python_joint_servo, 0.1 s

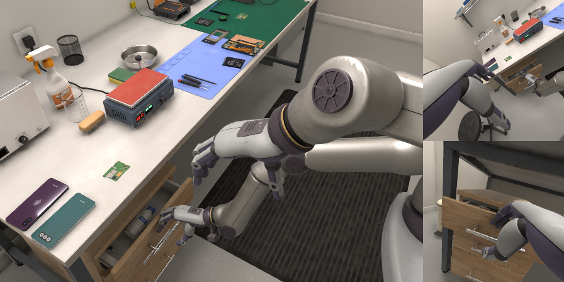R joints -1 94 66 7 -45 0, 725 -108 541, 47 30 -83, 87 -26 41, 60, tips 17 13 137, 26 89 138, 6 90 138, -15 90 134. L joints -38 15 103 -42 46 45, 487 66 1108, 0 0 -100, -98 21 0, 106, tips 17 12 136, 28 -115 137, 5 -116 138, -18 -116 134. Camera 450 418 1537, 17 -69 -70, -97 -24 0
right.servo_j([-0.014, 1.636, 1.146, 0.118, -0.780, 0.006])
right.gripper.move(0.060)
right.move_thumb(0.017, 0.013, 0.137)
right.move_index(0.026, 0.089, 0.138)
right.move_middle(0.006, 0.090, 0.138)
right.move_ring(-0.015, 0.090, 0.134)
left.servo_j([-0.659, 0.255, 1.805, -0.740, 0.794, 0.785])
left.gripper.move(0.106)
left.move_thumb(0.017, 0.012, 0.136)
left.move_index(0.028, -0.115, 0.137)
left.move_middle(0.005, -0.116, 0.138)
left.move_ring(-0.018, -0.116, 0.134)

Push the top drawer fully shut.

right.servo_j([-0.010, 1.642, 1.112, 0.114, -0.750, 0.004])
right.gripper.move(0.061)
right.move_index(0.026, 0.090, 0.138)
right.move_middle(0.005, 0.091, 0.137)
